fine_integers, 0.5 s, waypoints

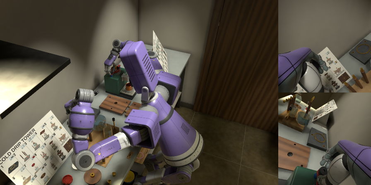R 566 -395 217, 0 1 -100, 31 95 1, 24, tips 15 27 124, 24 67 125, 7 66 125, -10 40 66. L 419 251 384, 0 0 -100, -99 15 0, 43, tips 15 -18 124, 24 -75 126, 6 -76 125, -10 -40 66. Base. Camera -247 980 1313, 30 -71 -64, -92 -39 1
56647,-39534,21680,4930,31015,122,2422,1536,2727,12416,2403,6659,12541,651,6640,12518,-981,4040,6599,41862,25075,38425,-20493,23799,-65,4268,1457,-1770,12404,2363,-7515,12560,608,-7562,12511,-987,-4016,6618,0,0,0

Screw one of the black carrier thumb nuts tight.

56592,-39866,21663,5108,30969,-53,1462,1536,3127,12416,2403,6159,12541,651,6140,12518,-979,4047,6562,41830,25042,38438,-20491,23802,-67,4213,1468,-1862,12405,2359,-7453,12556,606,-7564,12508,-985,-4015,6626,-6,-3,1
